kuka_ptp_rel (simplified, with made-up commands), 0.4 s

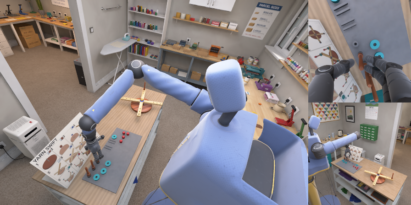R joints 100 -7 -116 94 -62 8 17, 629 250 114, -1 0 -100, -99 11 0, 27, tips 0 -26 177, 15 24 178, -15 24 178. Torso joints 842. Base. Camera 89 475 1093, 40 -65 -65, -78 -61 13

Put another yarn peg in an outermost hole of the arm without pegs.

PTP_REL {A1 -3.77, A2 -0.98, A3 -2.60, A4 -2.63, A5 1.82, A6 -2.23, A7 -2.33}
GRIP(27.8)
